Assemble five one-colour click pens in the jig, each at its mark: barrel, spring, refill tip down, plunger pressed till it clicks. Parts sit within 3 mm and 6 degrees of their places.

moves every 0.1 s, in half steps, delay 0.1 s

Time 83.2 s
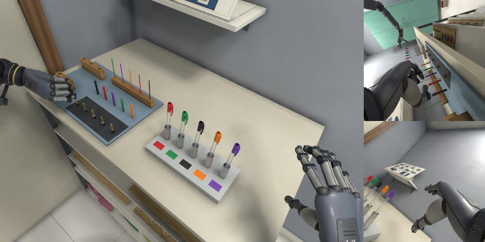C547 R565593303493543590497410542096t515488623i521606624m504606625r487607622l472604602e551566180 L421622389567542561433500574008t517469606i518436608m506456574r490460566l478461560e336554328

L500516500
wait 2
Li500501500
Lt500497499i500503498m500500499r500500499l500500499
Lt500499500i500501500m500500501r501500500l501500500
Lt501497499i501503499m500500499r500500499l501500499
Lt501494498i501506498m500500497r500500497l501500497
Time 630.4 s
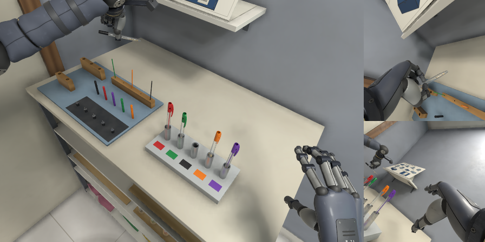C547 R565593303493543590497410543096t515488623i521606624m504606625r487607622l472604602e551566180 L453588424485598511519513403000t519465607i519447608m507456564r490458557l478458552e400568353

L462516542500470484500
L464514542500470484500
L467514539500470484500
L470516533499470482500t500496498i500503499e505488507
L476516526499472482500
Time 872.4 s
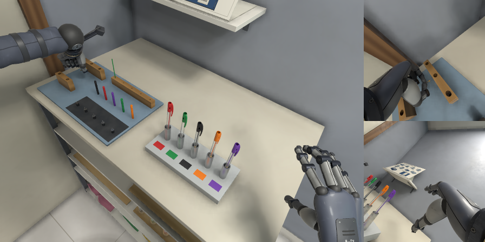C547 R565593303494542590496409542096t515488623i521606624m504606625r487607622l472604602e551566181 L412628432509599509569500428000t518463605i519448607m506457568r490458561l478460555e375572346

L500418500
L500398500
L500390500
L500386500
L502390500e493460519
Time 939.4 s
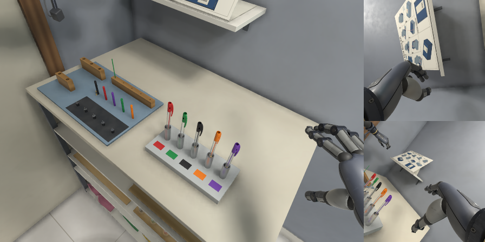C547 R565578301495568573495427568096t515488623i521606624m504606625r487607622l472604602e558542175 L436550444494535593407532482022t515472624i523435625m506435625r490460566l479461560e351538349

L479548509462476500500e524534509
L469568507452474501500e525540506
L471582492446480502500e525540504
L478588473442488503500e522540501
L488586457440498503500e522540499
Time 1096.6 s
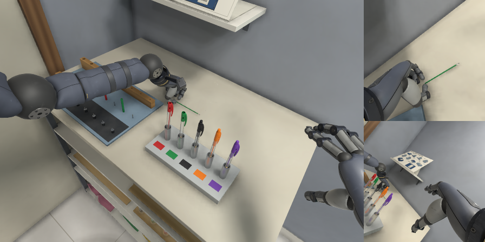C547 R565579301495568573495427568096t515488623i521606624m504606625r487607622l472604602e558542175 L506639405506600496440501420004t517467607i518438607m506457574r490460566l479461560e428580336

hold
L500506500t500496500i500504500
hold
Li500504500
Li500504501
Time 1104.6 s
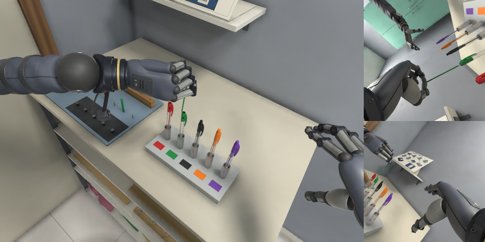C547 R565579301495568573495427568096t515488623i521606624m504606625r487607622l472604602e558542175 L510571348572509569430504572000t518461606i520448608m506456564r490458557l478459552e382579343

L500556500
L502568500
L500570500
L500564498
L500548498
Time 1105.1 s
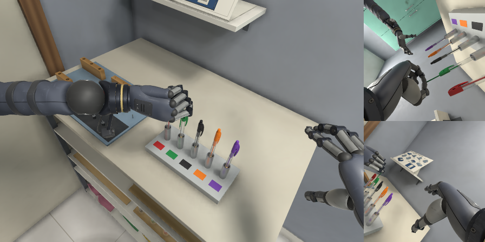C547 R565579301495568573495427568096t515488623i521606624m504606625r487607622l472604602e558542175 L510587348572509569430504572000t518461606i520448608m506456564r490458557l478459552e380587334

L500532500
L500516500
hold
hold
L496490499
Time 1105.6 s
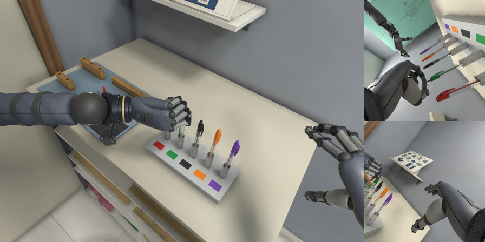C547 R565579301495568573495427568096t515488623i521606624m504606625r487607622l472604602e558542175 L510592348572509569430504572000t518461606i520448608m506456564r490458557l478459552e380589332

L494478499
L496464499
L498456500
L500448500
L500442502
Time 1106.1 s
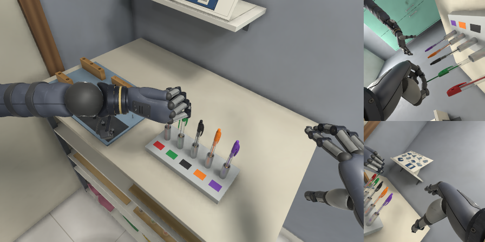C547 R565579301495568573495427568096t515488623i521606624m504606625r487607622l472604602e558542175 L509582348572509569430504571000t518461606i520448608m506456564r490458557l478459552e380584337

L500438500
L500440500
L500452500
L500466500
L500482500
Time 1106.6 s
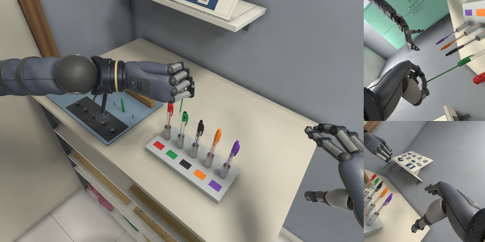C547 R565579301495568573495427568096t515488623i521606624m504606625r487607622l472604602e558542175 L510569348572509569430504572000t518461606i520448608m506456564r490458557l478459552e381579343

hold
hold
hold
L504500501502500498500
L508500503501500496500
L510502503501500494500
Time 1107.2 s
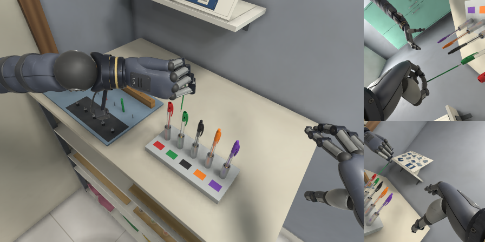C547 R565579301495568573495427568096t515488623i521606624m504606625r487607622l472604602e558542175 L510568348572508569430504572000t518461606i520448608m506456564r490458557l478459552e382578344

L508504503501500496500
L504504501
hold
hold
L500504500
L500510500
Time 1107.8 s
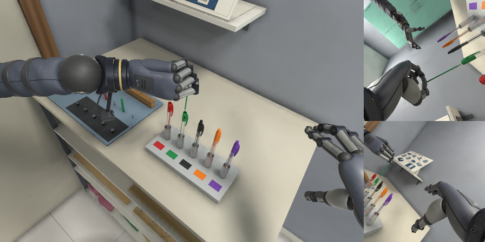C547 R565579301495568573495427568096t515488623i521606624m504606625r487607622l472604602e558542175 L512568348572506569430505572000t518461606i520448608m506456564r490458557l478459552e383580342

L500514500500500498500
L500514498
L500524498
L500532500
L500538500
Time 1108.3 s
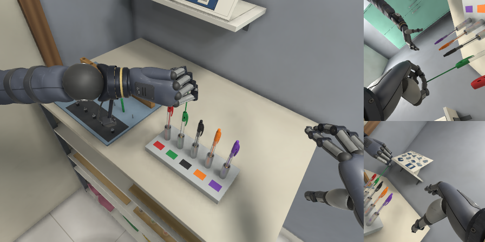C547 R565579301495568573495427568096t515488623i521606624m504606625r487607622l472604602e558542175 L512573348572506569430506572000t518461606i520448608m506456564r490458557l478459552e383582340

L498540500
L498542498
L498542500
L500542500
L500542500
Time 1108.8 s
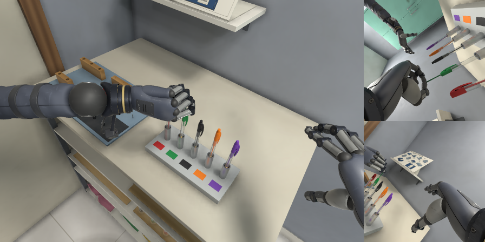C547 R565579301495568573495427568096t515488623i521606624m504606625r487607622l472604602e558542175 L512585348572506569430506572000t518461606i520448608m506456564r490458557l478459552e381588333

L500536500
L500530500
L498518498
L498506498
hold
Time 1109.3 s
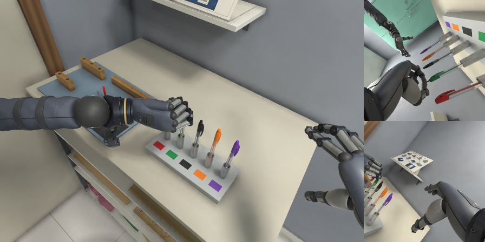C547 R565579301495568573495427568096t515488623i521606624m504606625r487607622l472604602e558542175 L511592348572506569430506572000t518461606i520448608m506456564r490458557l478459552e381591329

hold
L500502502
L500504502
L500506500
L500506500
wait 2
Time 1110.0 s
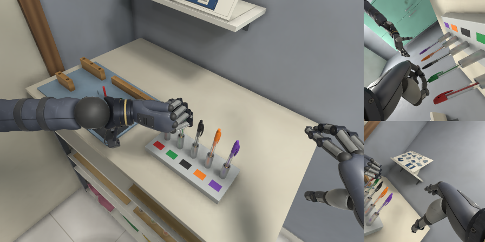C547 R565579301495568573495427568096t515488623i521606624m504606625r487607622l472604602e558542175 L511593348572506569430506572000t518461606i520448608m506456564r490458557l478459552e381591329

hold
L498502500
L498506500
L500506500
L500506500
hold
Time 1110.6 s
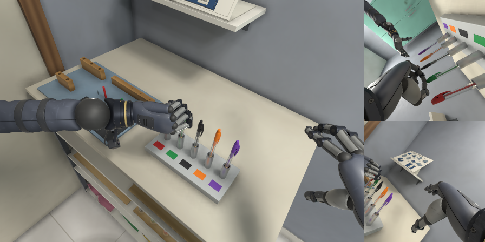C547 R565579301495568573495427568096t515488623i521606624m504606625r487607622l472604602e558542175 L511594349572506569430506572000t518461606i520448608m506456564r490458557l478459552e381592328

hold
Lt501498499i499503498m500500501l501500501
Li499502499m500500502r500500501l501501502
Li500502499r500501502
Lm500500502l500501502
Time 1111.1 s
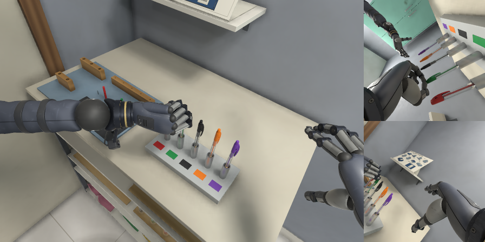C547 R565579301495568573495427568096t515488623i521606624m504606625r487607622l472604602e558542175 L511594348572506569430506572000t518461606i519448608m506456566r490458558l479459553e381592328

L500498498t501499500r500501502
Lm500500502
Lt499500500i500501500m500500502r500500502l500500501
Lt499500500m500500503r500500502l501500502
Lm500500503r500500502
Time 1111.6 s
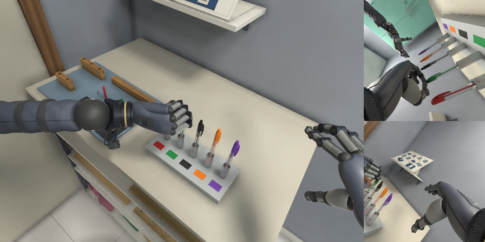C547 R565579301495568573495427568096t515488623i521606624m504606625r487607622l472604602e558542175 L511594348572506569430506572000t518461606i519448608m507456568r490459561l478460555e381592328

Lt500499500r500500502l500501502
Lm500500502
hold
Li500499500r500501501l500500501
Lt500501500i500497500m500500502r499500502l501500502
Li500496500
Lm499500502r500500502
hold
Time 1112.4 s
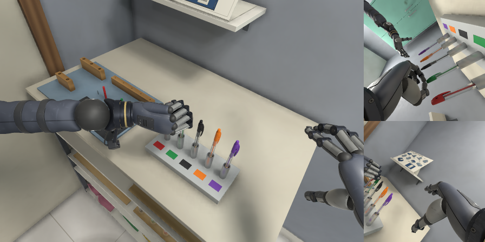C547 R565579301495568573495427568096t515488623i521606624m504606625r487607622l472604602e558542175 L511594348572506569430506572000t518461607i519445608m507456573r490459565l479461559e381592328

Lm500500501
hold
hold
Lt500506500i499495500
hold
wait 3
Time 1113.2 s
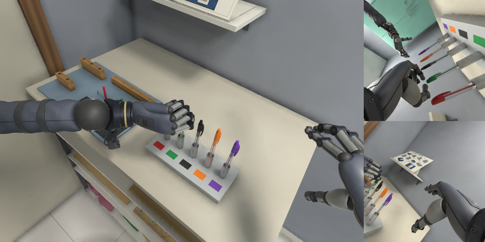C547 R565579301495568573495427568096t515488623i521606624m504606625r487607622l472604602e558542175 L511594348572506569430506572005t517467607i518439608m506456574r490460566l479461559e381592328

hold
R498508500504500501500
R498520502510500501500
R500534502520500501500
R503546504527500502500
R503554504531500502500
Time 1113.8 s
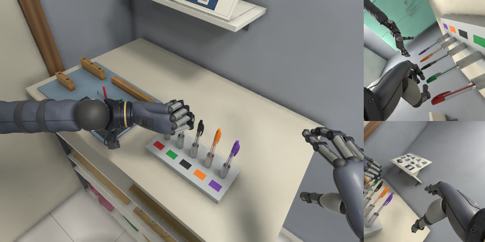C547 R564582302494562578495422562096t515488623i521606624m504606625r487607622l472604602e556549176 L511594348572506569430506572005t517468607i518439608m506456574r490460566l479461559e381592328

R503552504529500502500
R500540502523500503500
R498526502514500502500
hold
R500504500502500500500
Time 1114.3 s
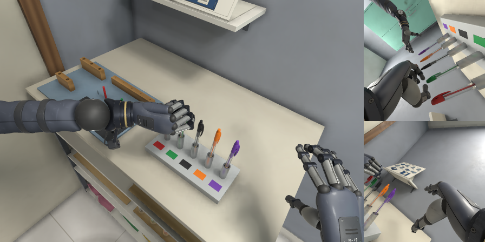C547 R565593303493543590497410543096t515488623i521606624m504606625r487607622l472604602e551566180 L511594348572506569430506572005t517468607i518439608m506456574r490460566l479461559e381592328

L500500500
hold
L500498500t500502500i500498500
L500488500
L497478496500498502500
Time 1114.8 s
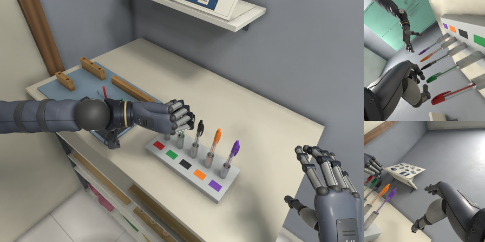C547 R565593303493542590497409542096t515488623i521606624m504606625r487607622l472604602e550566180 L511594348572506569430506572006t517469607i518438608m506456574r490460566l479461559e381592328

L492476487501490504500
L487480478501482506500
L484492474501478508500
L486502476501478508500
L489506481501482506500
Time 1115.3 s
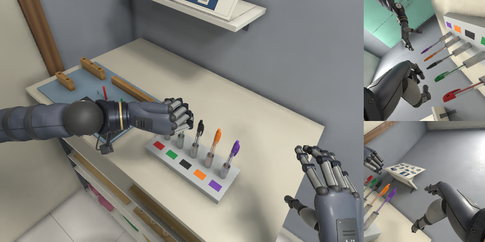C547 R565593303493542590497409542096t515488623i521606624m504606625r487607622l472604602e550566180 L508590344562508578422502562008t517469607i518437608m506456574r490460566l479461559e381595323

L492504487501488504500
L495502495498494502500
R498500500
hold
hold
L500512498
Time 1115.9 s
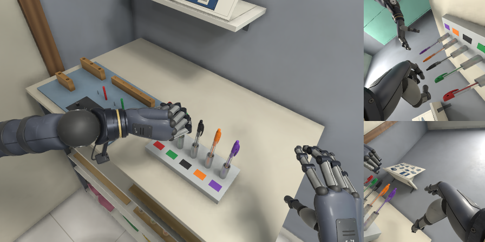C547 R565593303493542590497409542096t515488623i521606624m504606625r487607622l472604602e550566180 L507590342556510582417500556008t517469607i518437608m506456574r490460566l479461559e382599315

L500528498
L500548500
L500562500502500500500
L498570500
L500568498
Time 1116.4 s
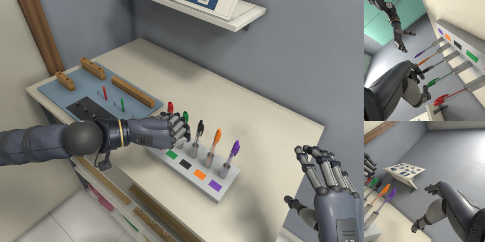C547 R565593303493542590497409542096t515488623i521606624m504606625r487607622l472604602e550566180 L507602342556510582417500556008t517469607i518437608m506456574r490460566l479461559e381602306

L500552500
L500534500
L500518500
hold
hold
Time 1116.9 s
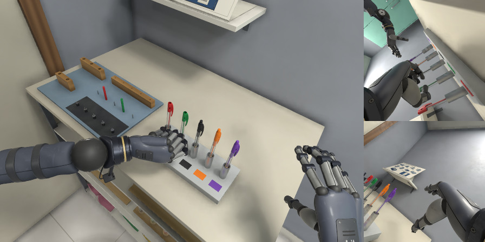C547 R565593303493542590497409542096t515488623i521606624m504606625r487607622l472604602e550566180 L507612342556510582417500556008t517469607i518437608m506456574r490460566l479461559e382604301

hold
L503498508
L508498515
L514500524500498502500
L516500528
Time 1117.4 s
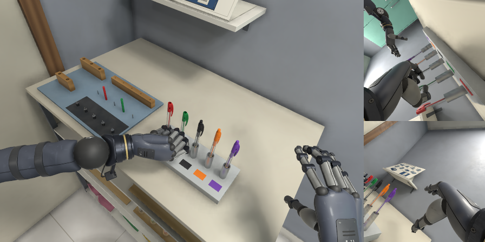C547 R565593303493542590497409542096t515488623i521606624m504606625r487607622l472604602e550566180 L508612344556510583417500556008t517469607i518437608m506456574r490460566l479461559e383604302

L516500524498500500500
L511500519
L506500511
hold
hold
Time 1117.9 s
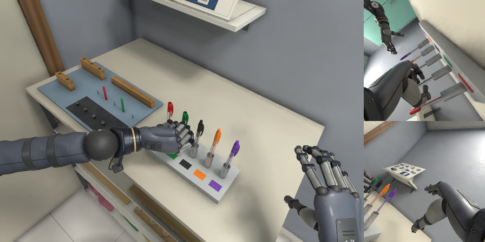C547 R565593303493542590497409542096t515488623i521606624m504606625r487607622l472604602e550566180 L511612349555511583417500555008t517469607i518437608m506456574r490460566l479461559e387603307

Lt500496500i500505500
Lt500495500
Li500505500
Li501505500
Lt500499500i501505500
Lt500501499i500501499
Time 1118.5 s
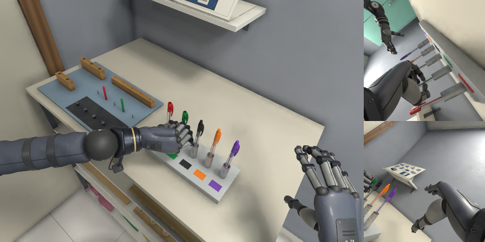C547 R565593303493542590497409542096t515488623i521606624m504606625r487607622l472604602e550566180 L511612349555511583417500556000t517465607i519443609m506456574r490460566l479461559e387603307

Lt500500498i500502498m500500499r500500499
Lt500498498i500503498m500500497r500500497l500500497
hold
Lt501497499i501504499m500500497r500500497
Lm500500497r500500497l501499498
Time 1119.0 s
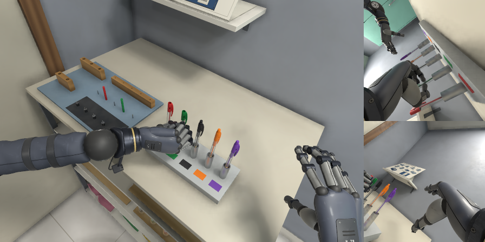C547 R565593303493542590497409542096t515488623i521606624m504606625r487607622l472604602e550566180 L511612349555511583417500556000t517465605i519445607m507456572r490460564l479461557e387603307

Lm500500497r500500497l501499498
Lm500500497r500500497l500499498
L500498502m500500497r500500497l500500498
L500486500i500504498m500500497r500499498l500499498
L500472500
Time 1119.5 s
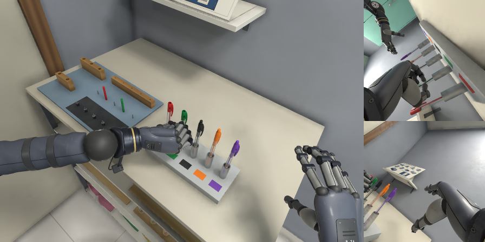C547 R565593303493542590497409542096t515488623i521606624m504606625r487607622l472604602e550566180 L511611349555511583417500555000t518465606i519445608m507456567r490460559l479460554e387603307

L500458500
L500450500t500496499i501504498m500499499r499499499
L500454500
L500464500
L500480500
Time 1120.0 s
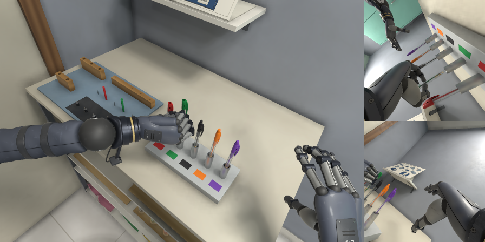C547 R565593303493542590497409542096t515488623i521606624m504606625r487607622l472604602e550566180 L511600349555511583417500555000t518465606i519446608m507455565r490458558l479459553e386600315

Lt500496498
hold
hold
L500486500
L500466500
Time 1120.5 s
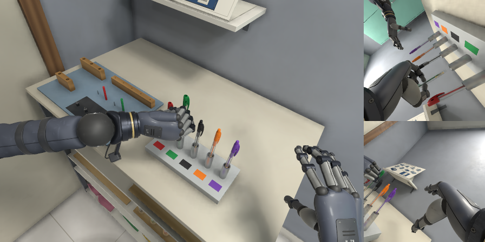C547 R565593303493542590497409542096t515488623i521606624m504606625r487607622l472604602e550566180 L511599349555511583417500556000t518465606i519446608m507455565r490458558l479459553e386599316

L500440500
L498420502
L491406507500498500500
L482406513498496500500
L482434513488488500500
